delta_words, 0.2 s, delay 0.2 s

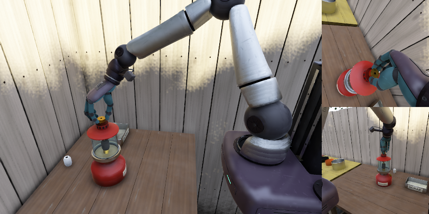R -210 360 605, 1 100 0, -87 1 -49, 21, tips 15 30 124, 20 66 125, 4 67 125, -13 61 121, -28 62 109. Base. Camera 1457, 0 46 89, 100 -1 0

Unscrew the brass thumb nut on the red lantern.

R away 3 ccw 55 close 15t503524491i500485496m500492497r500500500l501500500 B500500500
